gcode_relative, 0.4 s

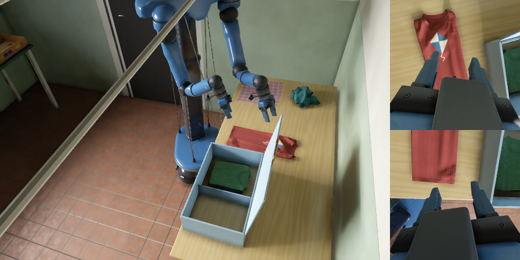R 520 -64 262, 32 20 -93, 82 -56 16, 57. L 683 113 271, 39 12 -91, 30 -95 0, 57. Base. Camera 1646 -821 1469, -65 30 -70, 48 88 -7

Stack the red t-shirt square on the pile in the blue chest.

M100 (base) 7.4 -21.4 2.2
